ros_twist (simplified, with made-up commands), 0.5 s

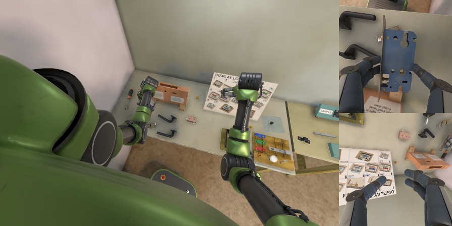R 657 -49 337, 23 41 -88, -49 83 26, 39, tips 0 -29 146, 12 27 147, -12 28 147. L 479 411 96, -19 -20 -96, -27 95 -15, 62, tips 0 43 144, 12 -36 146, -12 -36 146. Base. Camera 93 32 978, 43 22 -88, 46 -89 0

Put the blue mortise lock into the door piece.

right_twist: {linear: {x: -0.010, y: 0.002, z: -0.008}, angular: {x: -0.04, y: 0.03, z: 0.08}}
right_gripper: {position: 0.039}
right_thumb: {thumb_x: 0.000, thumb_y: 0.000, thumb_z: 0.000}
right_index: {index_x: 0.000, index_y: 0.000, index_z: 0.000}
right_middle: {middle_x: 0.000, middle_y: 0.000, middle_z: 0.000}
left_twist: {linear: {x: 0.090, y: -0.242, z: 0.087}, angular: {x: -0.62, y: -0.20, z: 0.10}}
left_gripper: {position: 0.047}
left_thumb: {thumb_x: 0.000, thumb_y: 0.000, thumb_z: 0.000}
left_index: {index_x: 0.000, index_y: 0.000, index_z: 0.000}
left_middle: {middle_x: 0.000, middle_y: 0.000, middle_z: 0.000}
cmd_vel: {linear: {x: 0.000, y: 0.000}, angular: {z: 0.000}}
